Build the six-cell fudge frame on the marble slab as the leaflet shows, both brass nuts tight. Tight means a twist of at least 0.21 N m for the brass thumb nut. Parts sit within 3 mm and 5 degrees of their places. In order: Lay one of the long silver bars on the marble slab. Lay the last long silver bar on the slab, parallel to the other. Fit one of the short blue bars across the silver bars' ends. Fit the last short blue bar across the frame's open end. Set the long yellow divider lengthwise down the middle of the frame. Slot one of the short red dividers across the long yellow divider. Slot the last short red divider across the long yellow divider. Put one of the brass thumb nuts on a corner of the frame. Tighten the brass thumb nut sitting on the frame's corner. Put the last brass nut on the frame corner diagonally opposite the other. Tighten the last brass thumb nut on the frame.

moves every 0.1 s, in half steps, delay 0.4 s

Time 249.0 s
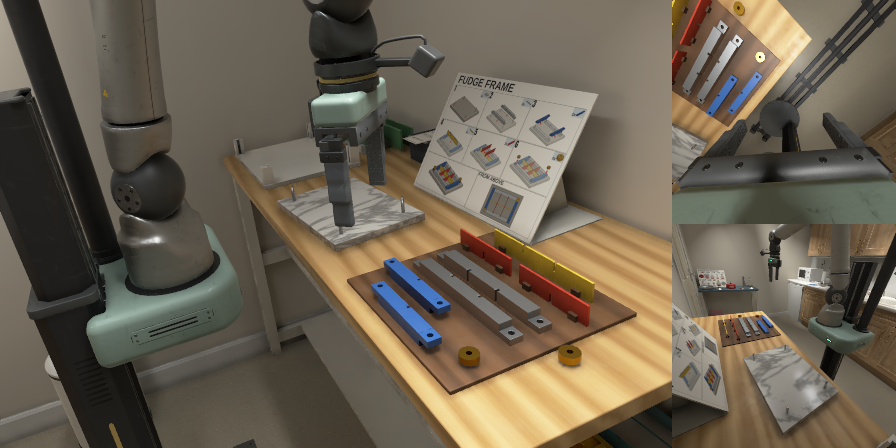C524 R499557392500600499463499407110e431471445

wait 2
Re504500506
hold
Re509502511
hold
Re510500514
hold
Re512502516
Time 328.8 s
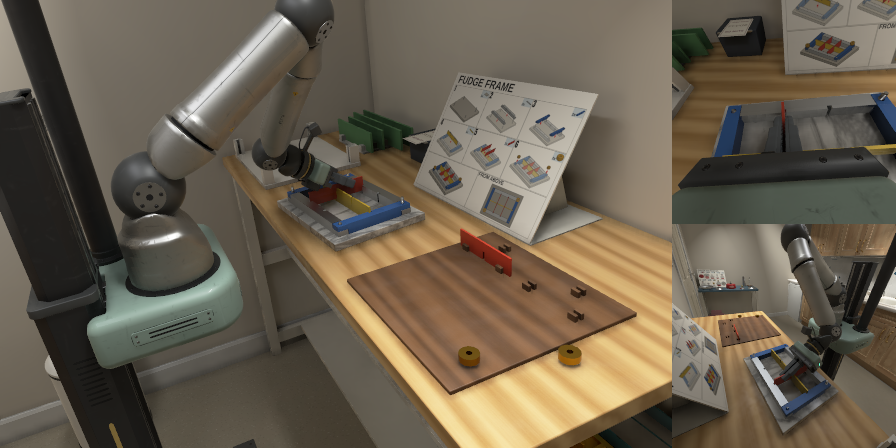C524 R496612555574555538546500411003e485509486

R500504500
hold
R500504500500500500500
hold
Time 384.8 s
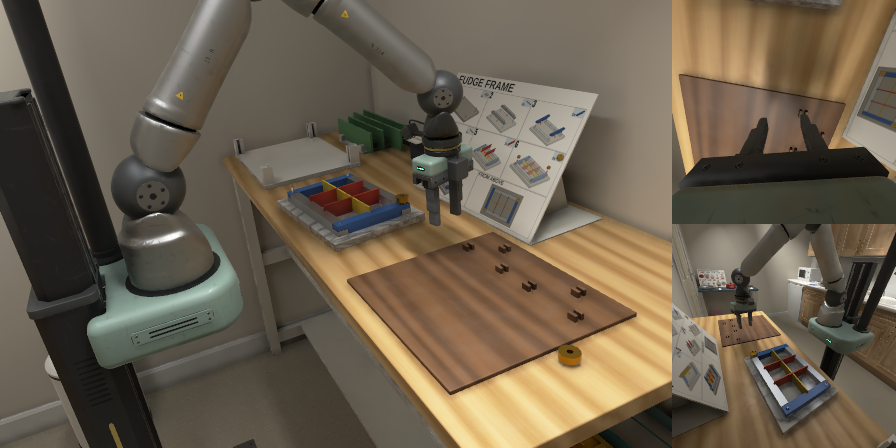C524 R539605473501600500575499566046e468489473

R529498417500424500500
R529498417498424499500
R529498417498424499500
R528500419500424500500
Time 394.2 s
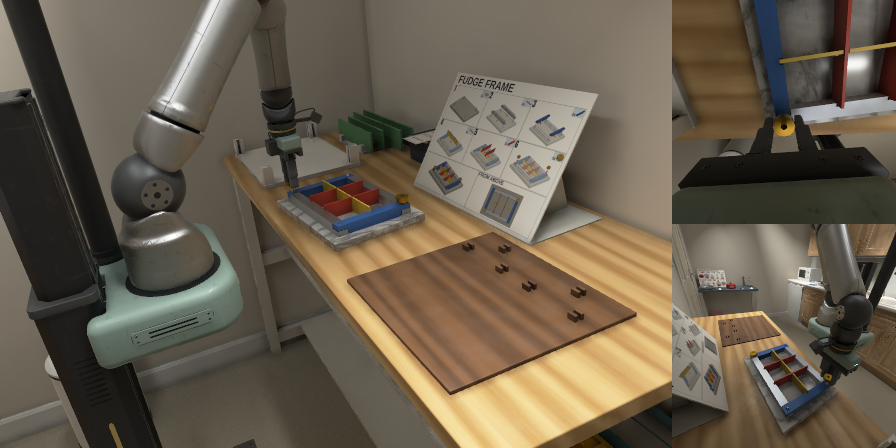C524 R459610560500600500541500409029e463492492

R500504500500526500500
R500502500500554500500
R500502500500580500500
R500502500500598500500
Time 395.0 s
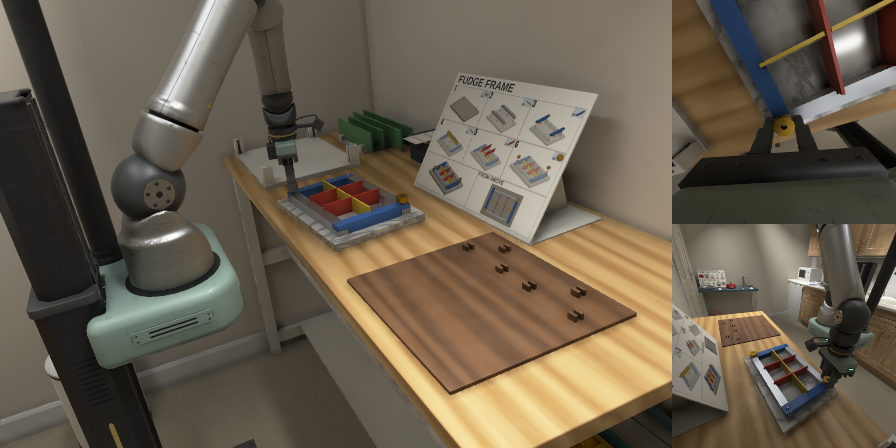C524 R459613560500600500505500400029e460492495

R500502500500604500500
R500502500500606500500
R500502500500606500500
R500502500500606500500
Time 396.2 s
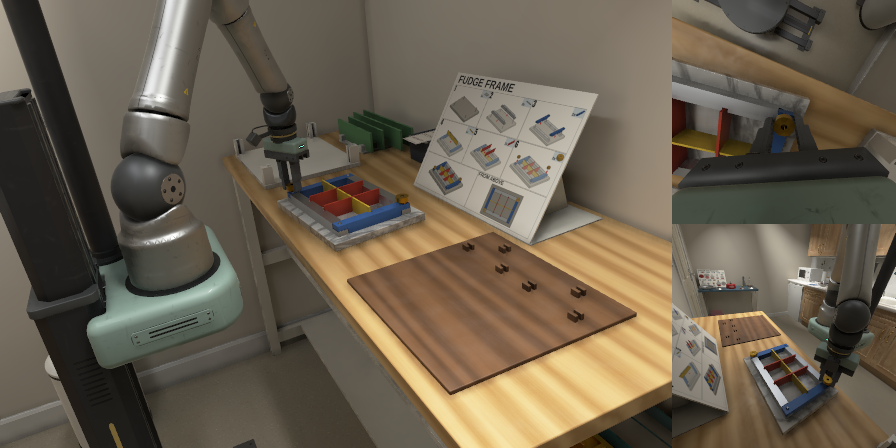C524 R459613560500600500431500573029e438487503

R502502501500606500500
R502502501501606498500
R502502501501606498500
R502502501500604500500
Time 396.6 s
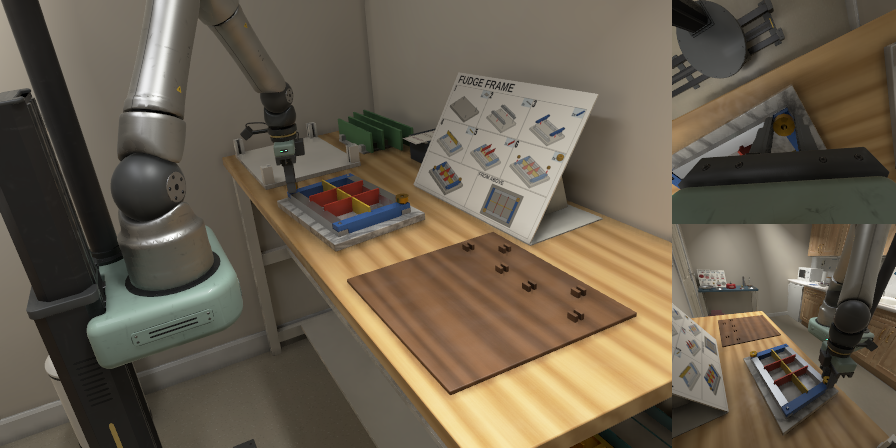C524 R459613560500600500506500600029e431487506

R501502498500604500500
R501502498500606500500
R501502498498606499500
R501502498498602499500
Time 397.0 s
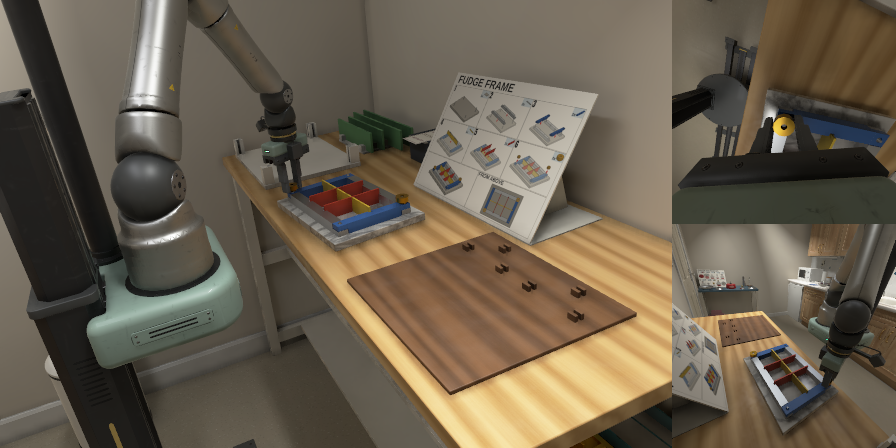C524 R459613560500600500577500564029e424488509

R500502500500586500500
R501502498500566500500e463516517
R500502500500538500500
hold
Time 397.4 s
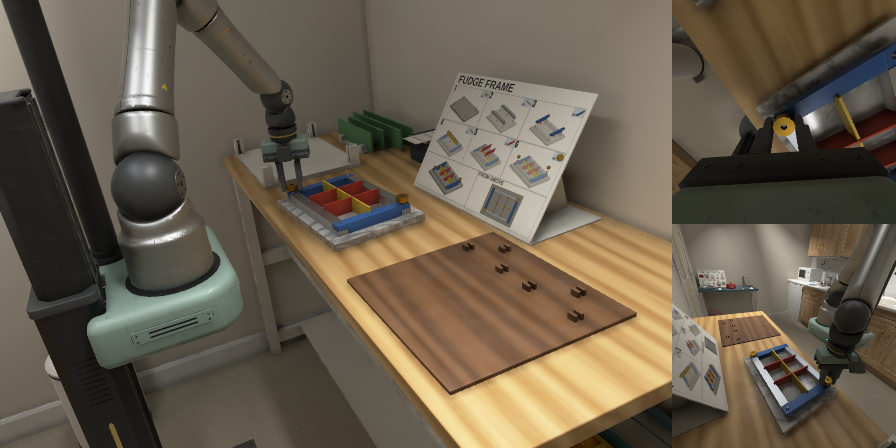C524 R459613560500600500599500489029e417489513

hold
R500502500500500500510
R500502500500500500509
hold
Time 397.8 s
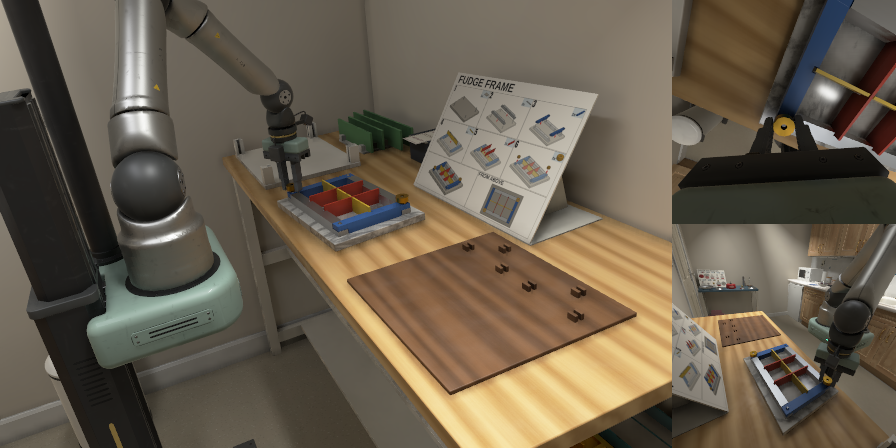C524 R459613560500600500581500442029e411492516

hold
hold
hold
R500498500500494500500e486504504
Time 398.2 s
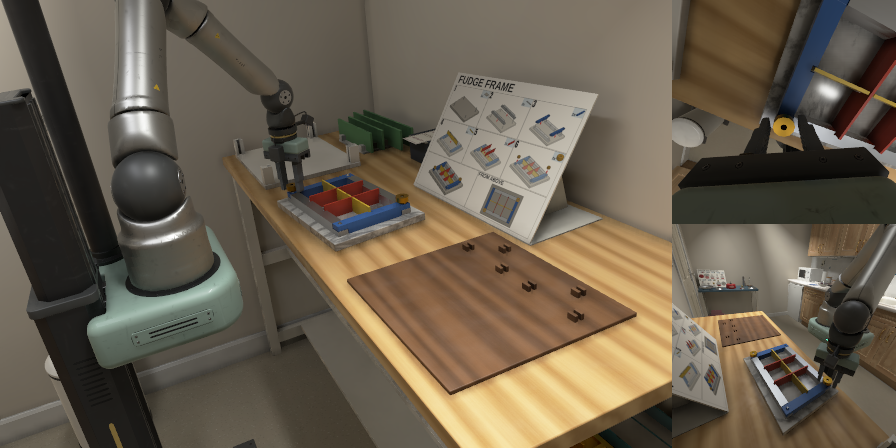C524 R459613560500600500581500441038e410492516

R500498500500472500500e489504503
R498498499500446500500
R501500498500422500500
R500500500500404500500
R500500500500396500500
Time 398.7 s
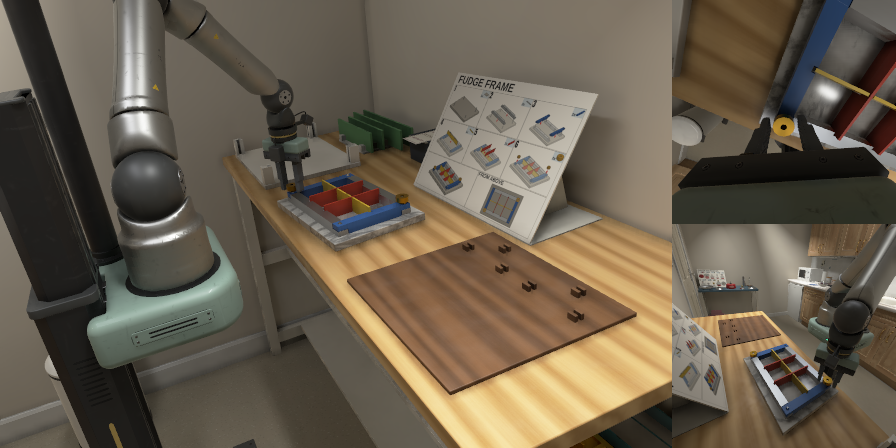C524 R458613560500600500586500449038e409493517

R502500501500394500500
R500500500500394500500
R499500502500396500500
R500500500500396500500
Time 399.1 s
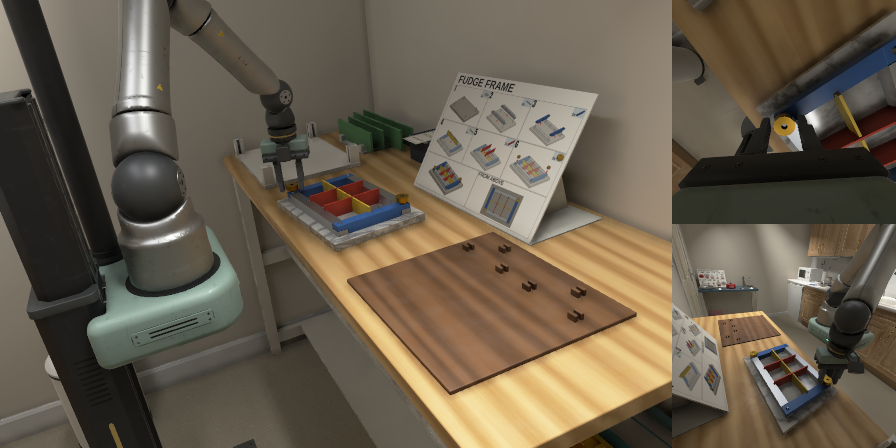C524 R459613560500600500600500506038e413491514

R500500500500394500500
R500500500500394500500
R500500500500396500500
R500500500499396502500
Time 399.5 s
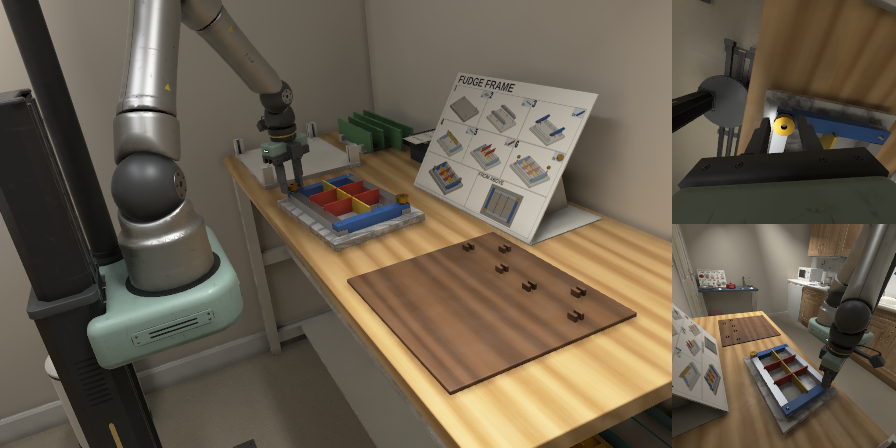C524 R459613560501600500564500576038e421488511

R501500498499396502500
R500500500500396500500
R498500499500396500500
R500500500500394500500
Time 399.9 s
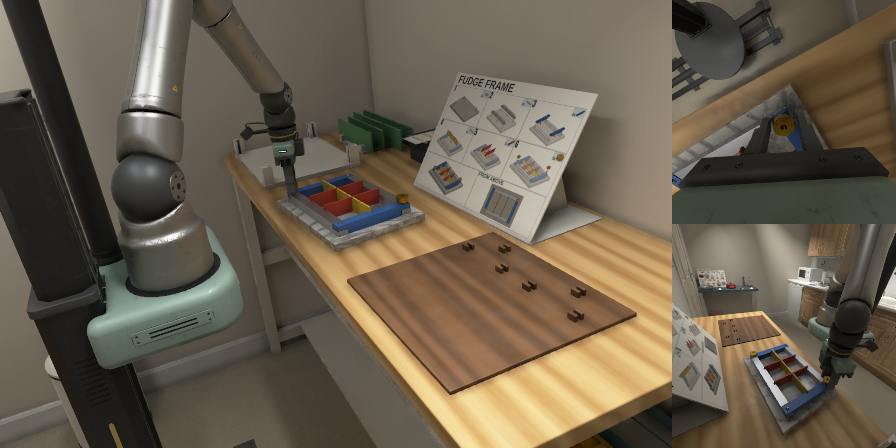C524 R459613560500600500489500599038e428487508

R500500500500394500500
R500500500500396500500
R500500500500396500500
R500500500500396500500
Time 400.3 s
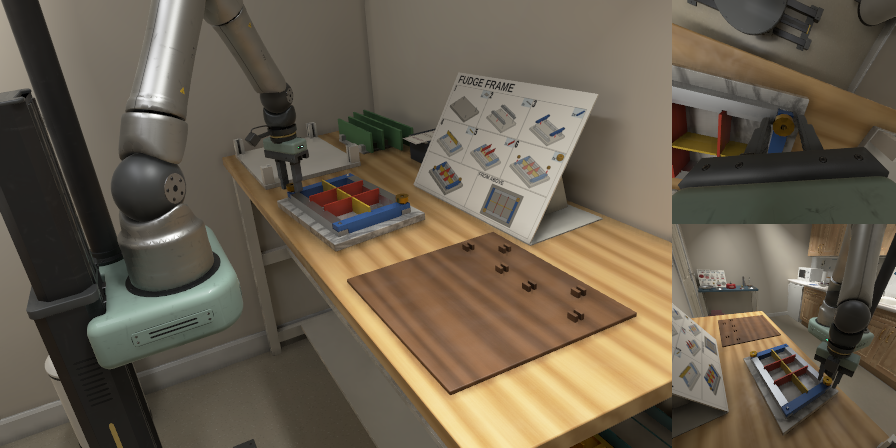C524 R458613560500600500420500560038e435487505

R500500500500394500500
R500500500500394500500e526504492
R500500500500396500500
R500500500500396500500
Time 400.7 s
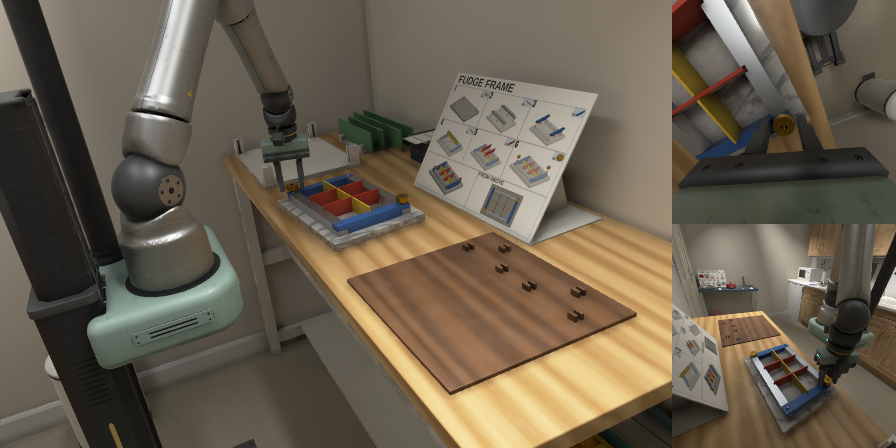C524 R459613560500600500401500484038e442487502

R501500498500396500500
R500500500500396500500
R500500500500398500500
R502502501500412500500
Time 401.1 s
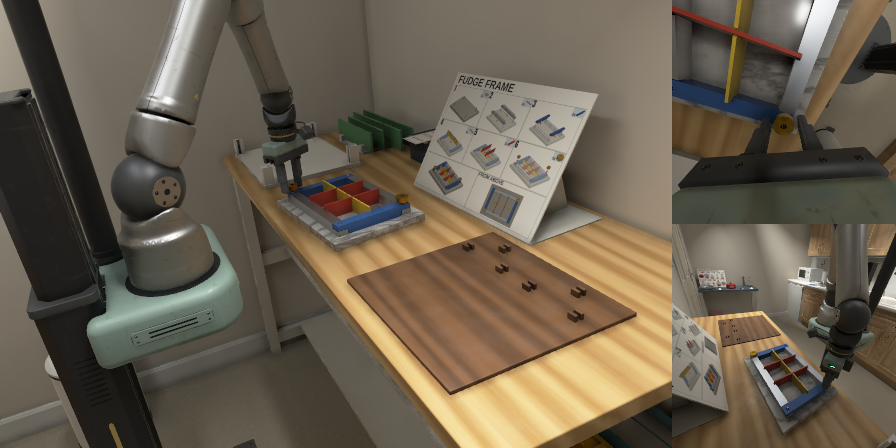C524 R459613560500600500453500412038e450489499

R500502500500434500500
R500500500500464500500
R498500499500488500500
hold
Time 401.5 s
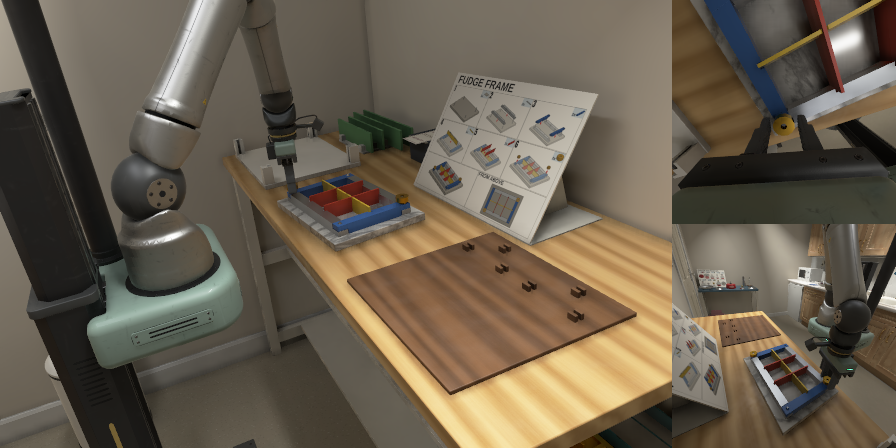C524 R459613560500600500519500402038e456490496

R500500500
R500500500500502500462
hold
R500500500
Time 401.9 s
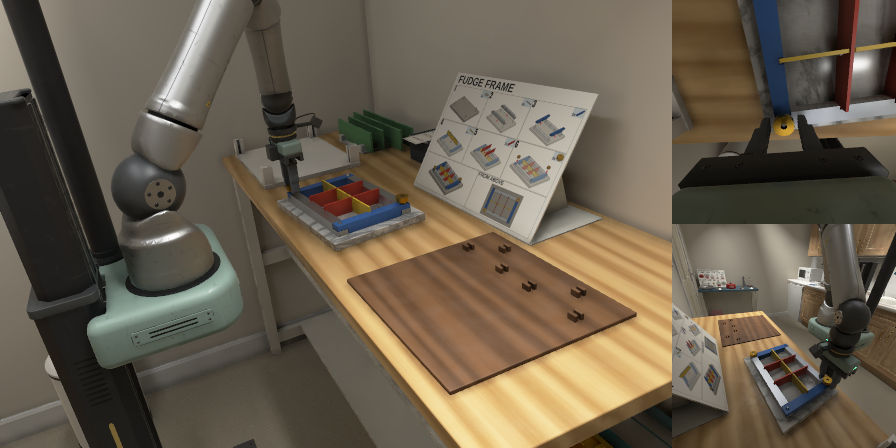C524 R459613560500600500542500409038e459492495

hold
R500500500500504500500
R500500500500526500500
R500500500500554500500
R500500500500580500500
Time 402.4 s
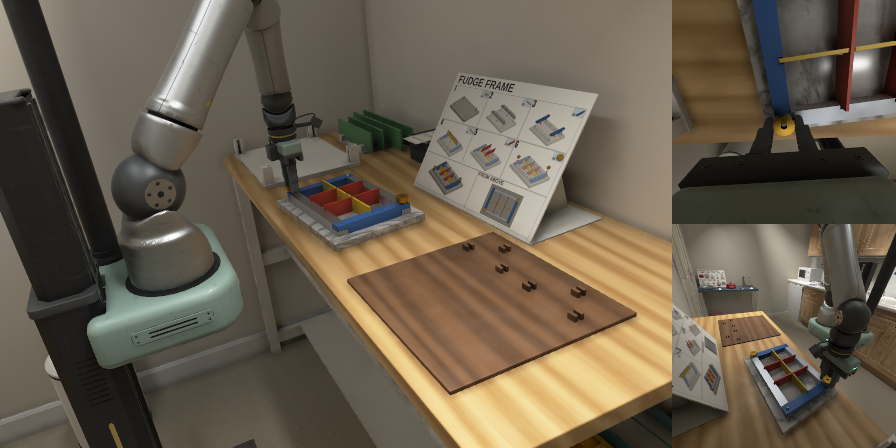C524 R459613560500600500541500409029e459491495

R500500500500598500500
R500500500500604500500
R500500500500604500500
R500500500500604500500
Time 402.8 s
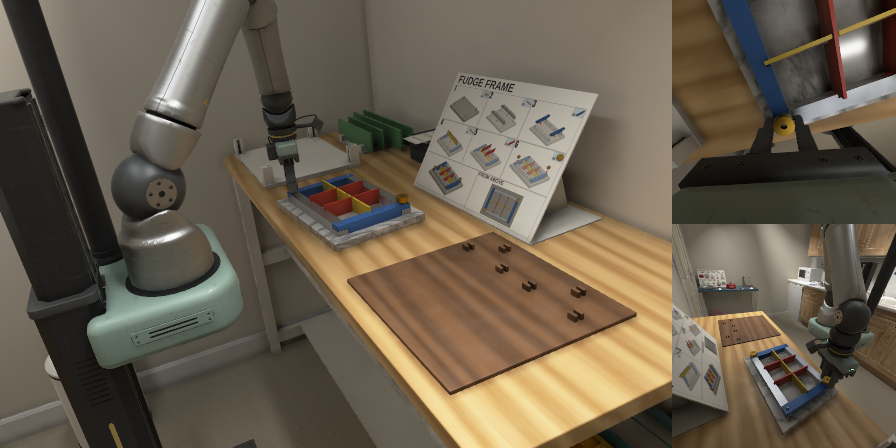C524 R459613560500600500513500401029e457491496

R500500500500606500500
R500500500500606500500
R500500500500604500500
R501500498500604500500
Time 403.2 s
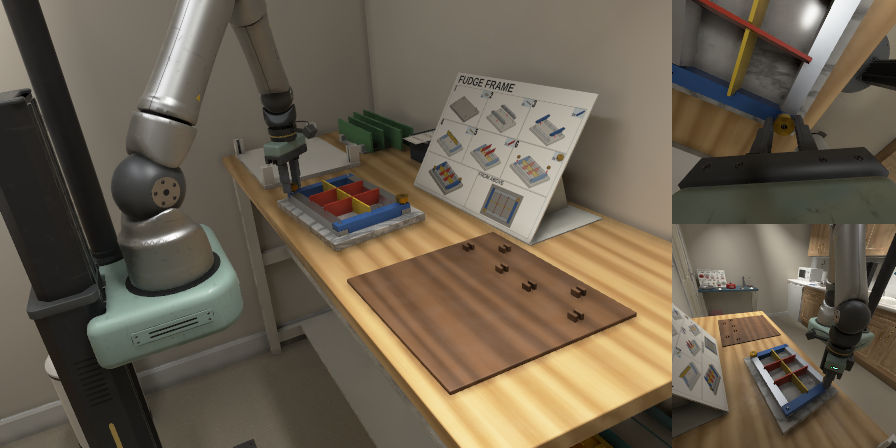C524 R459613560500600500438500421029e450489499

R501500498500606500500
R500500500500606500500
R500500500500604500500
R498500499500604500500
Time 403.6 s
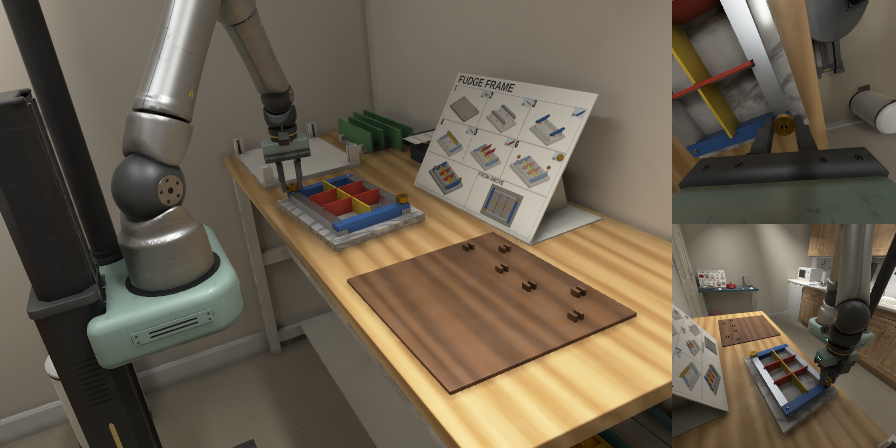C524 R459613560500600500400500490029e443487502

R498500499500606500500
R498500499500606500500
R498500499500604500500e462502515
R498500499500604500500
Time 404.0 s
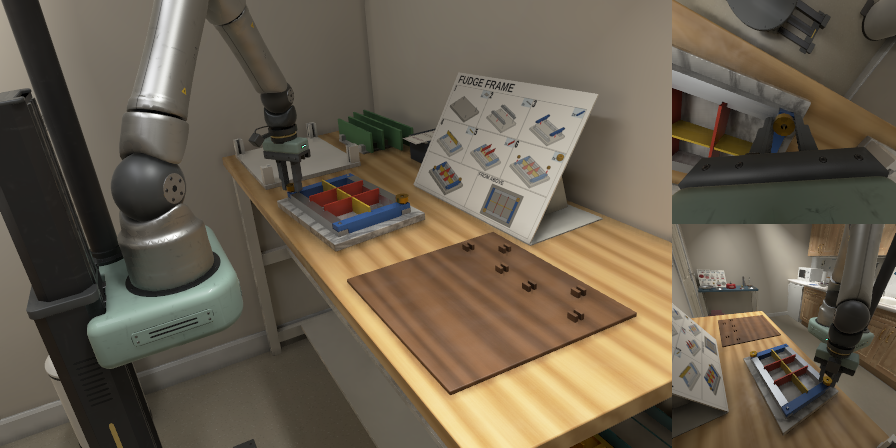C524 R459613560500600500425499566029e437487504

R498500499500604500500
R498500499500604500500
R498500499500604500500
R498500499500606500500
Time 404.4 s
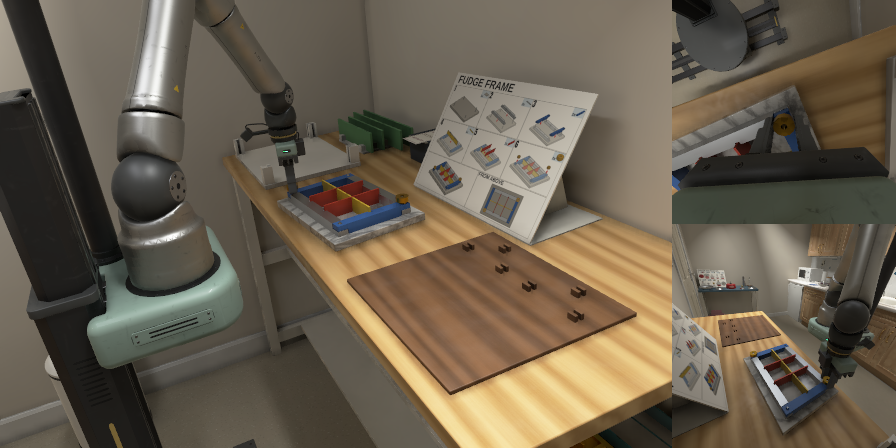C524 R459613560500600501496499600029e429487507

R500500500500606500500
R500500500500604500500
R500500500500604500500
R500500500500606500500
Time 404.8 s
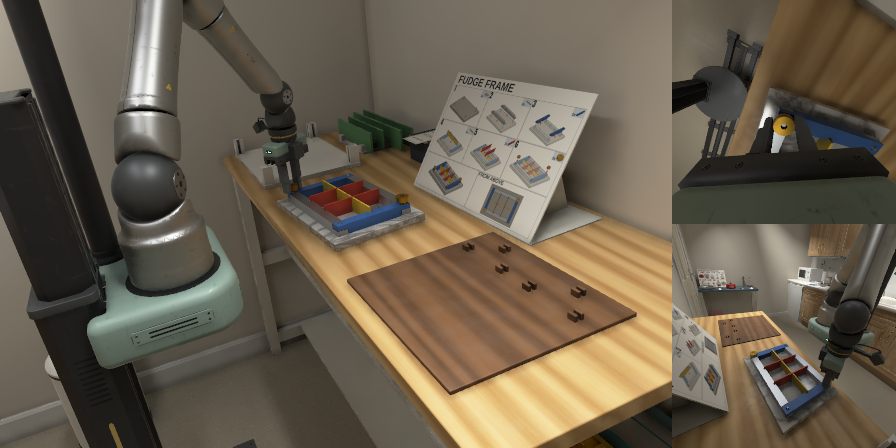C524 R459613560500600500569499572029e422488510

R500500500500602500500
R500500500500586500500
R500500500500566500500
R500500500500538500500
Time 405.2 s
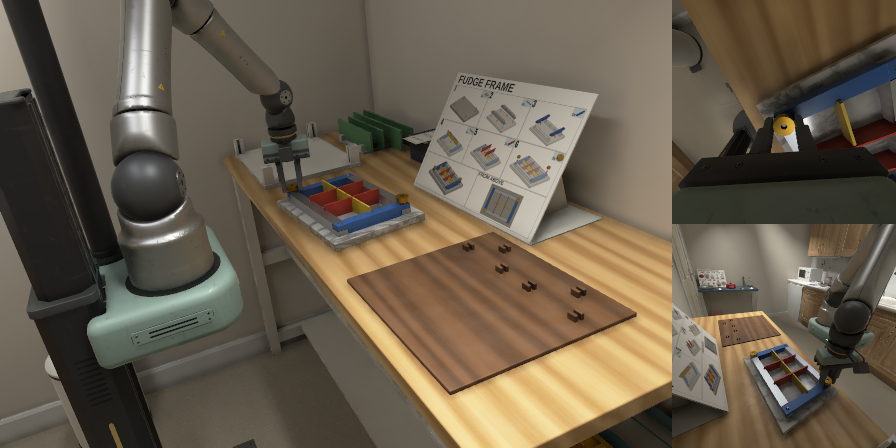C524 R459613560500600500600500499029e415490514

hold
hold
R500500500500500500510
R500500500500500500509
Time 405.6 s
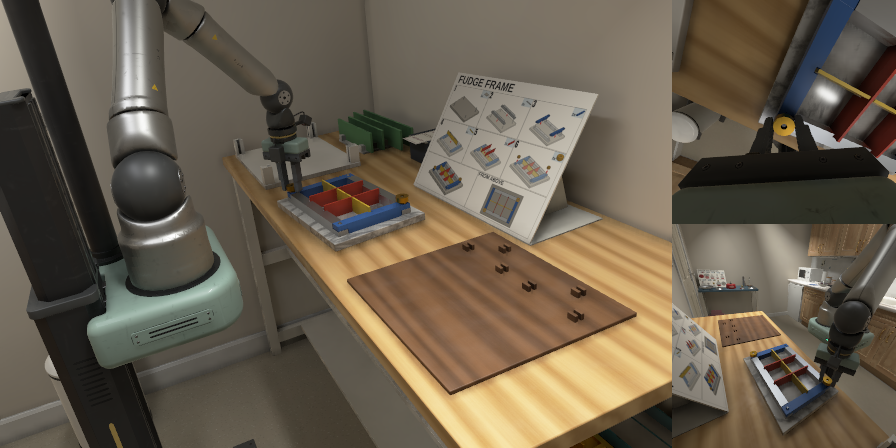C524 R459613560500600500582500443029e408493517

hold
hold
R500500500500496500500
R500500500500472500500
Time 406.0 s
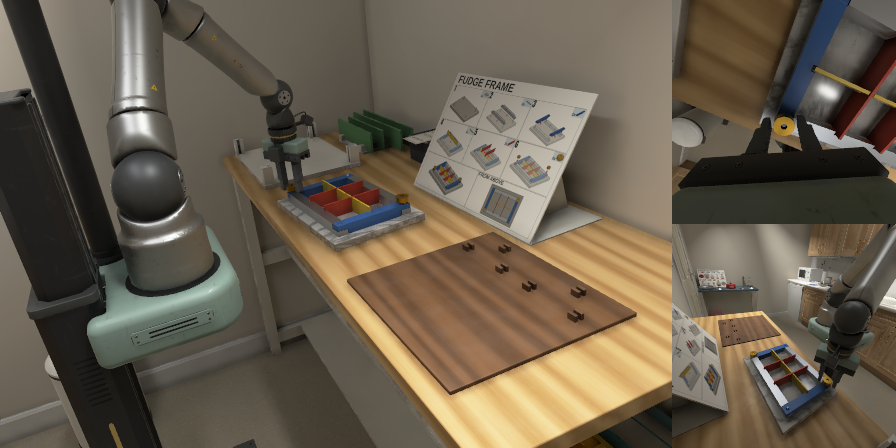C524 R459613560500600500581500441039e408493517

R500500500500446500500
R500500500500422500500
R500500500500404500500
R500500500500396500500
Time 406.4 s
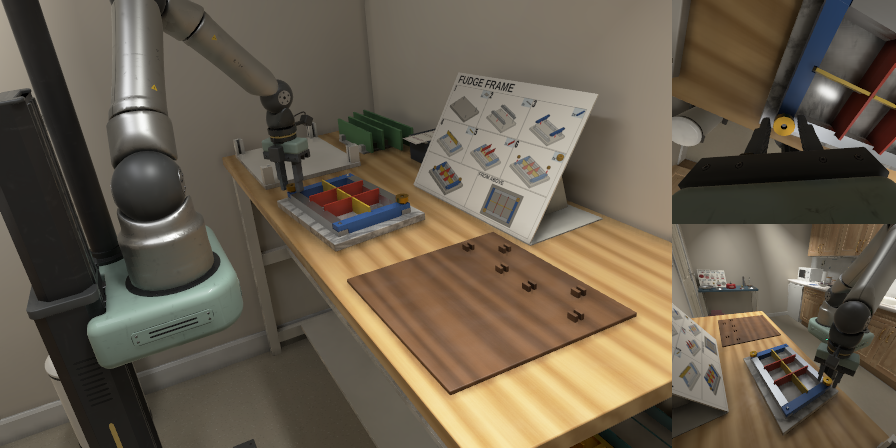C524 R459613560500600500584500445038e408493517

R500500500499394502500
R500500500499394502500
R502498501500396500500
R500498500500396500500
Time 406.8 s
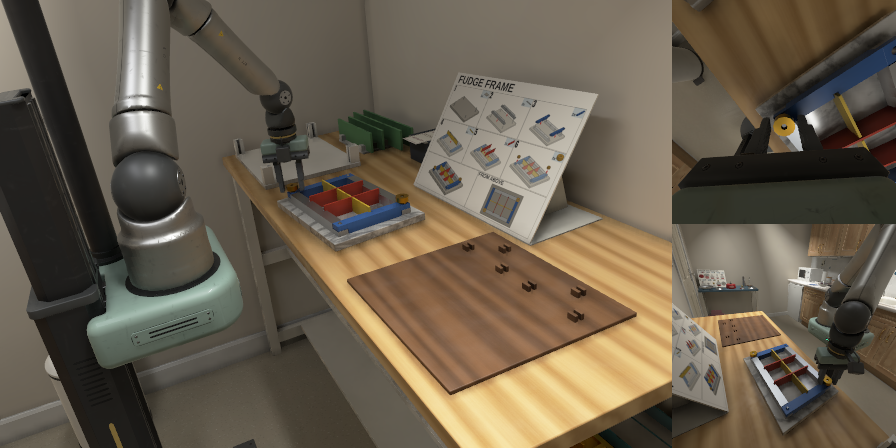C524 R459614560501600500600499506038e414491515

R498500499500394500500
R500500500500394500500
R500500500500396500500
R500500500499396502500
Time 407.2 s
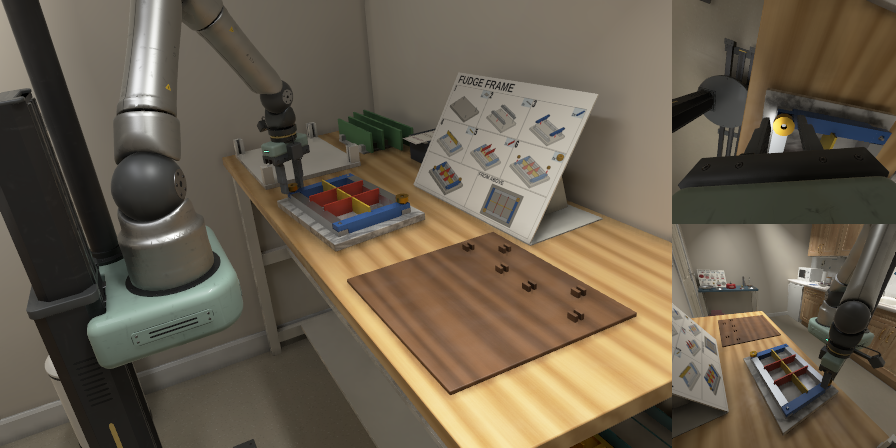C524 R459613560500600500564500576038e421488511

R500500500499396502500
R500500500500396500500
R500500500500396500500
R500500500500394500500
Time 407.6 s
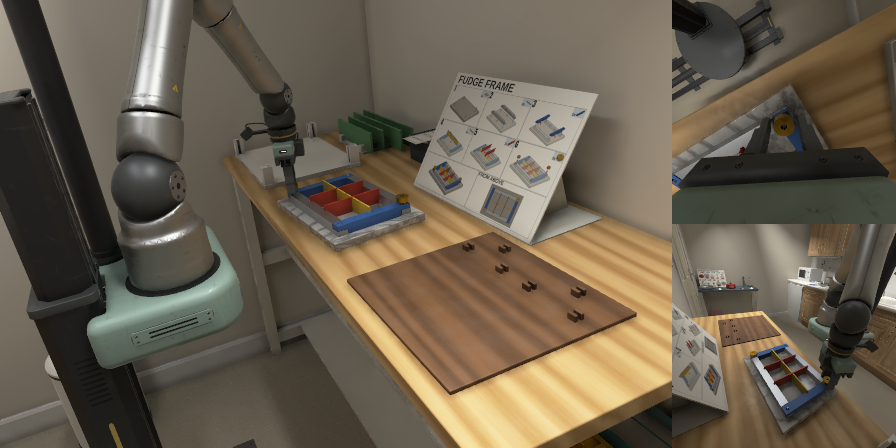C524 R459613560500600500489500599038e428487508

R500500500500394500500e524502491
R500502500500396500500
R500502500500396500500
R501500498500394500500
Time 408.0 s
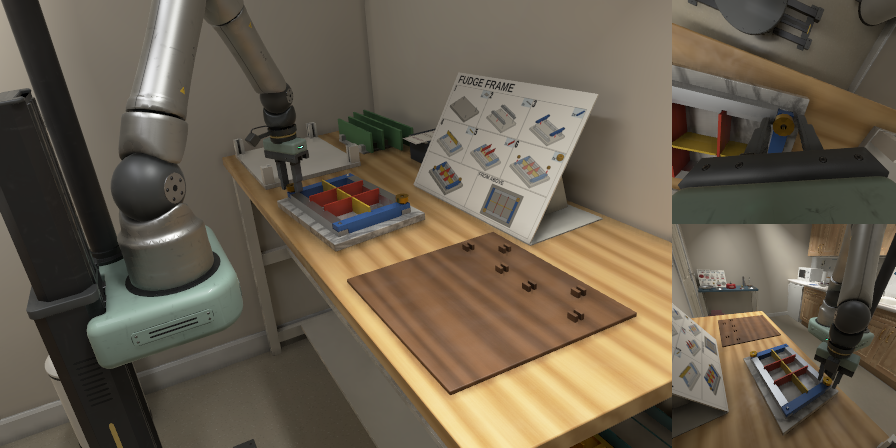C524 R459613560500600500414500552038e437487504

R501500498500394500500
R500500500500396500500
R500500500500396500500
R500500500500396500500
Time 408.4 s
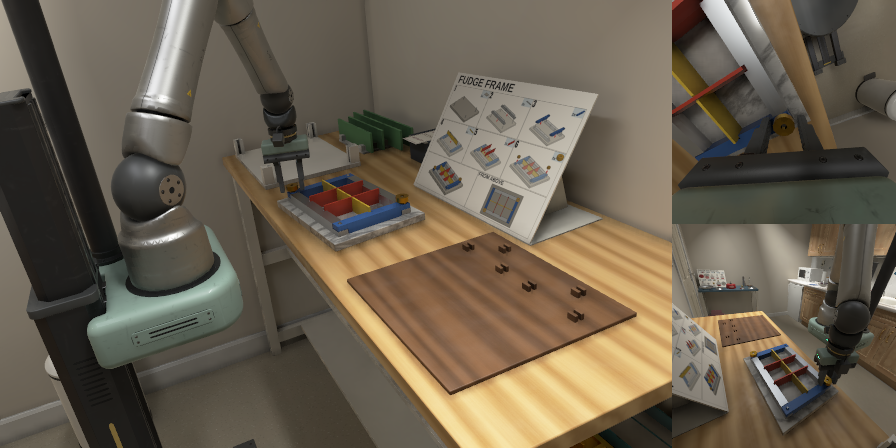C524 R459613560500600500401500484038e442487502

R500500500500396500500
R500500500500394500500
R500500500500398500500
R500500500500414500500
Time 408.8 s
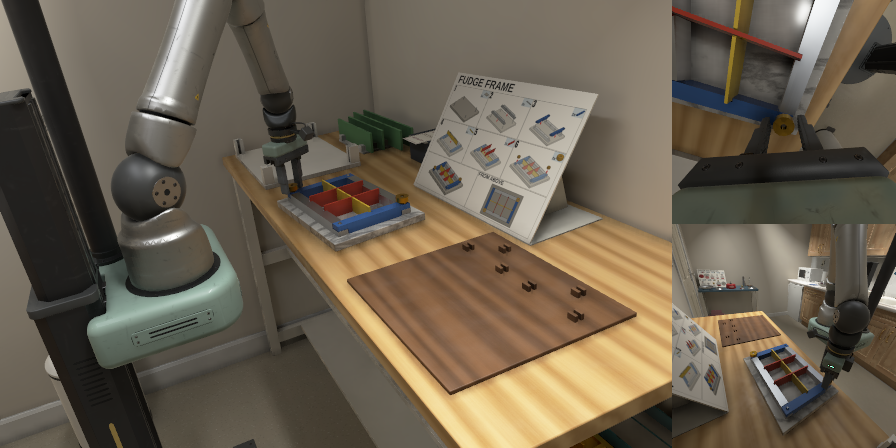C524 R459613560500600500444500417038e449488499

R500500500500434500500
R500500500500464500500
R500500500500488500500
R500500500
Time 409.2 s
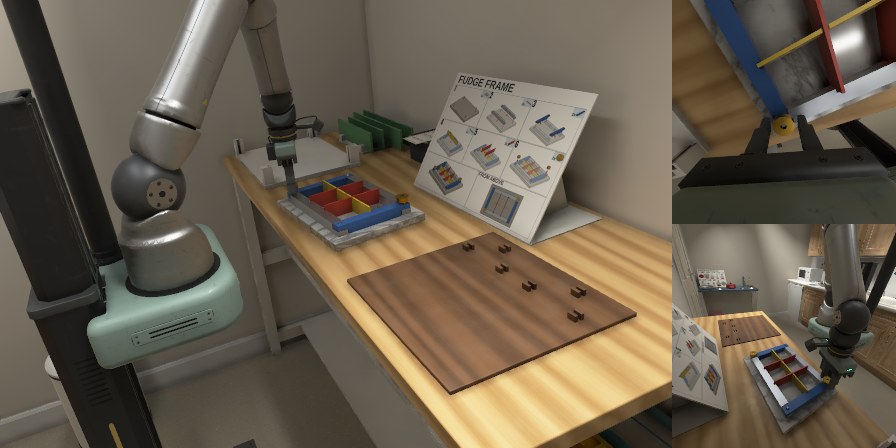C524 R459613560500600500519500402038e457491496

hold
R500500500500502500462
hold
hold
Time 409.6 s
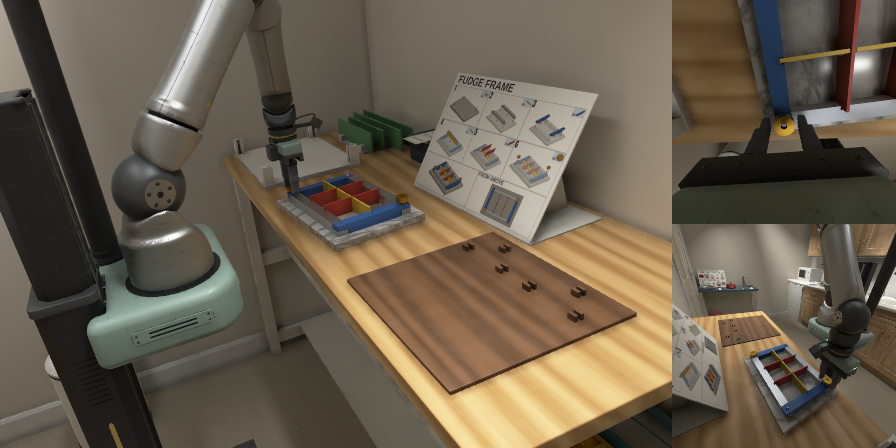C524 R459613560500600500542500409038e460492495

hold
R500500500500504500500
R500500500500526500500
R500500500500554500500
R500500500500580500500
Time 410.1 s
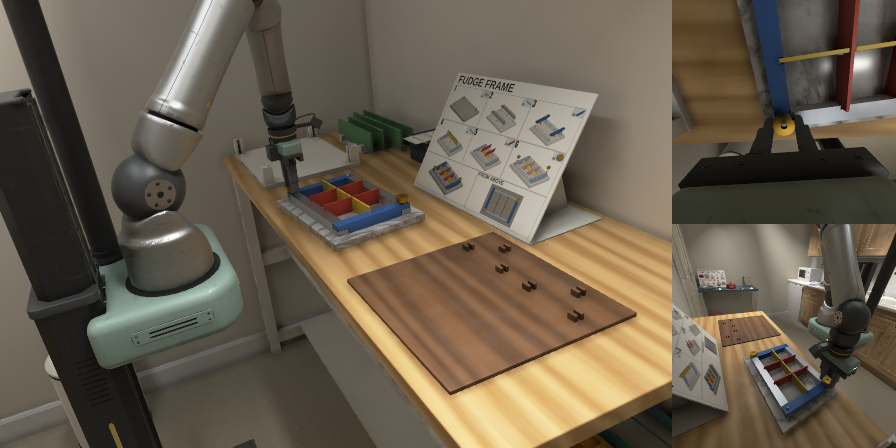C524 R459613560500600500541500409029e460492495

R500500500500596500500
R500500500500604500500
R500500500500606500500
R500500500500606500500
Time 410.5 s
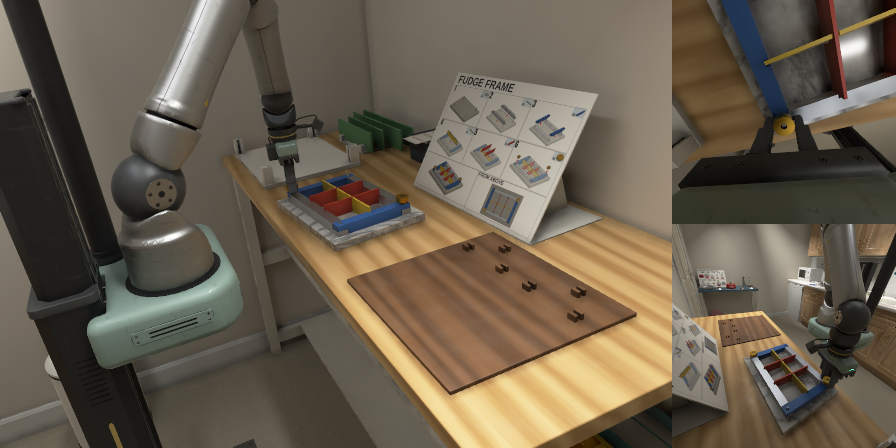C524 R459613560500600500504500400029e456490496

R500500500500606500500
R500500500500604500500
R500500500500604500500
R500500500500604500500
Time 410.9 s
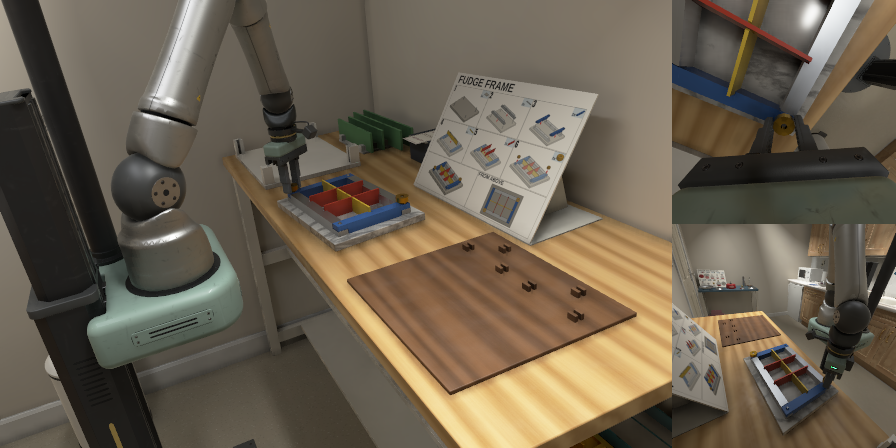C524 R459613560500600500438500421029e450489499

R500500500500606500500e462496515
R500500500500606500500
R500502500500604500500
R500502500500604500500
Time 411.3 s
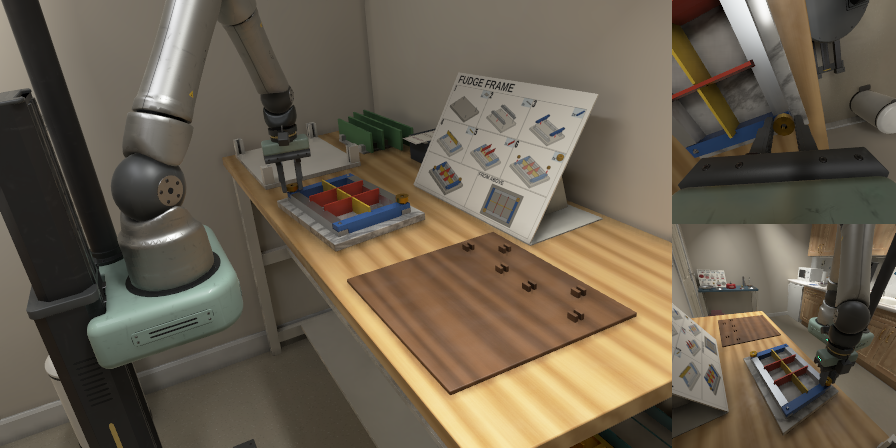C524 R459613560500600500400500490029e444487502

R498502499500606500500
R498502499500606500500
R498502499500604500500
R498502499500604500500
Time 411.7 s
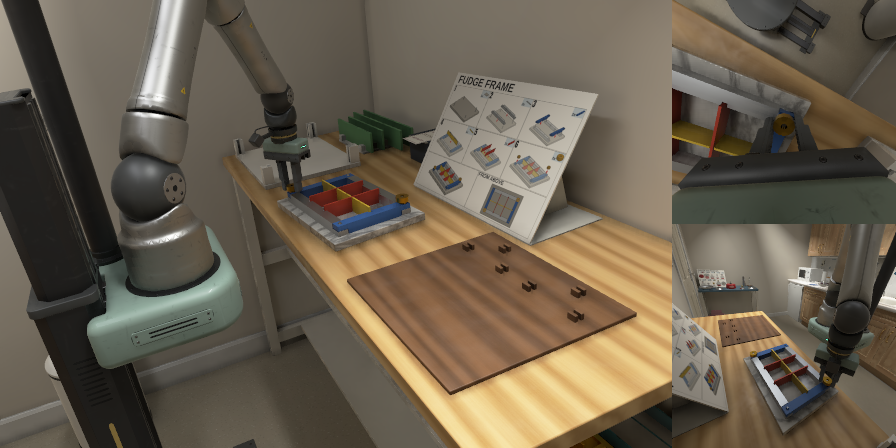C524 R459613560500600500425500566029e436487505

R498502499500604500500
R498502499500606500500
R498502499500606500500
R498502499500604500500
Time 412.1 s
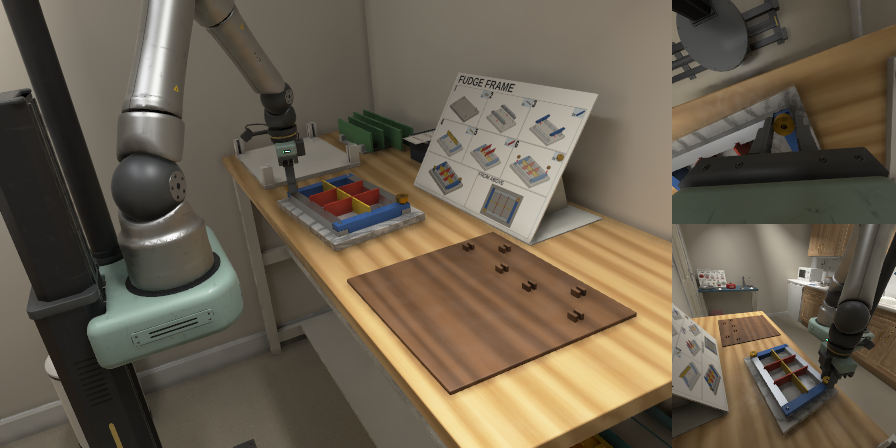C524 R459613560500600500496500600029e429487508

R500502500500604500500
R500502500500606500500
R500502500500606500500
R500502500500604500500
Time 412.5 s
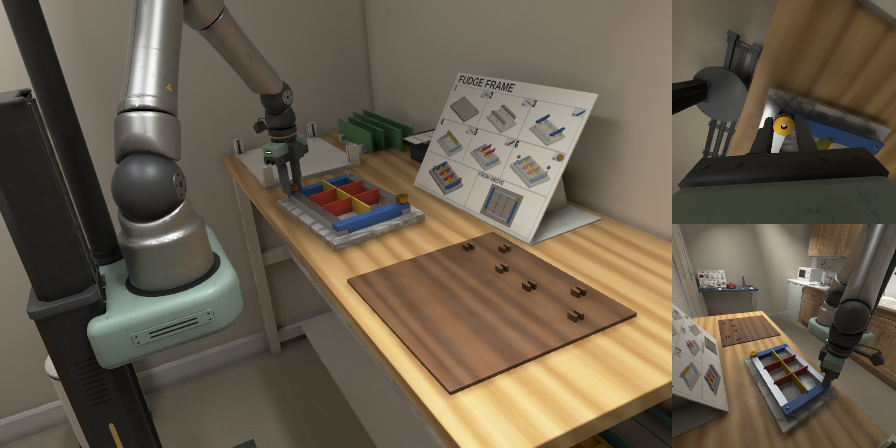C524 R459614560500600500570500572029e422488511

R500502500500602500500
R500502500500588500500
R500502500500566500500
R500500500500536500500
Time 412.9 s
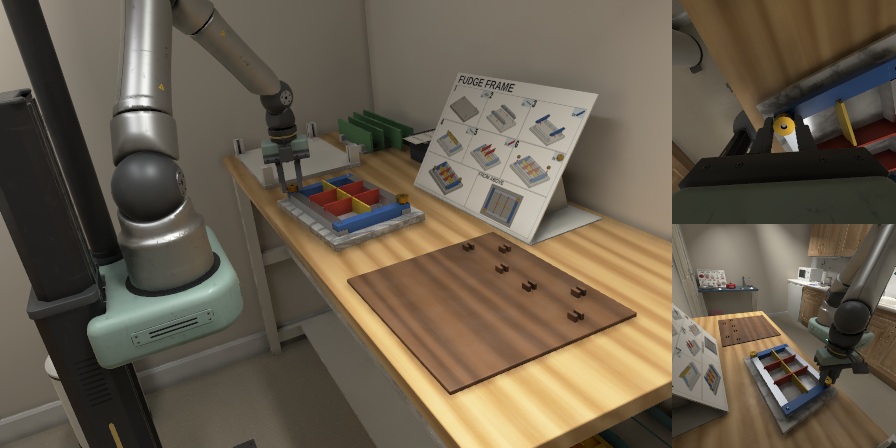C524 R459614560500600500600500499029e415490514

R500500500500512500500
hold
hold
R500500500500500500510
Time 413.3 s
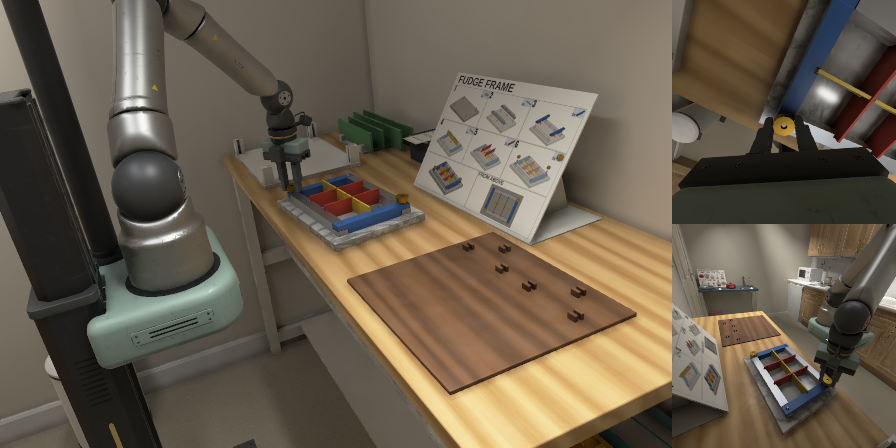C524 R459614560500600500582500443029e409493517

R500500500500500500509
hold
hold
R500500500500484500500
R500500500500460500500
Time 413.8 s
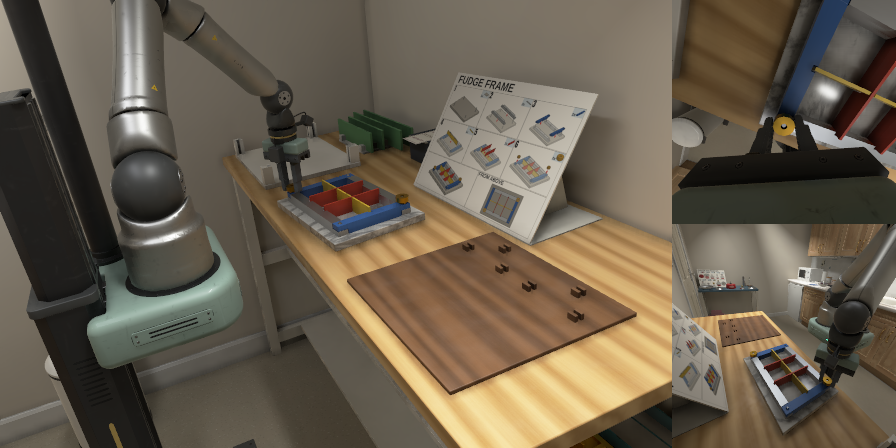C524 R459614560500600500581500441038e408493517

R500500500500434500500
R500500500500410500500
R500500500500398500500
R500500500500396500500
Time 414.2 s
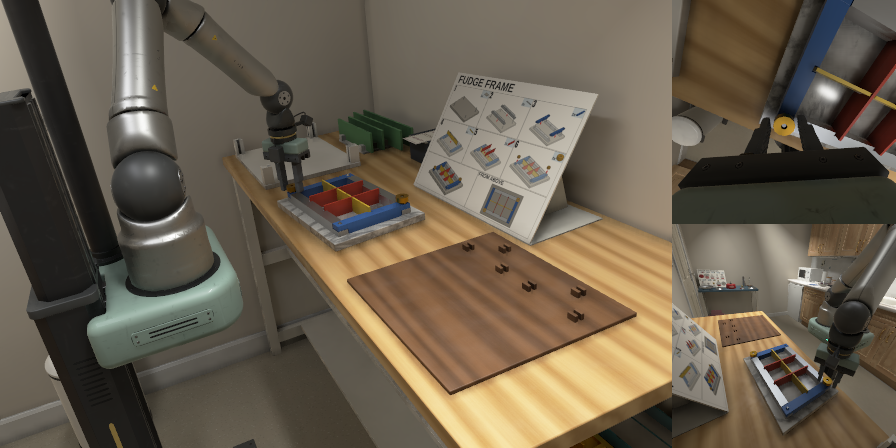C524 R459614560500600500584500446038e409493517

R500500500500394500500
R500500500500394500500
R500500500500396500500
R500500500500396500500
